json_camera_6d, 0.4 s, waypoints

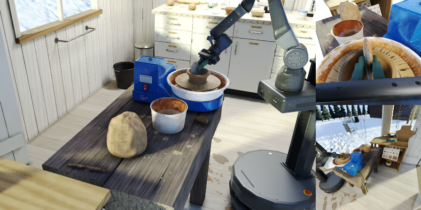R 211 -200 1661, -69 67 -27, -63 -37 68, 14. Base. Camera 801, 1 -88 -47
{"arm": {"position": [0.211, -0.200, 1.661], "rotation": [-0.354, -0.646, -0.676, -0.627, -0.373, 0.684], "gripper": 0.014}, "base": [0.000, 0.000, 0.000]}

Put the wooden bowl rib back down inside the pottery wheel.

{"arm": {"position": [0.215, -0.206, 1.661], "rotation": [-0.354, -0.646, -0.676, -0.625, -0.374, 0.685], "gripper": 0.000}, "base": [0.000, 0.000, 0.000]}
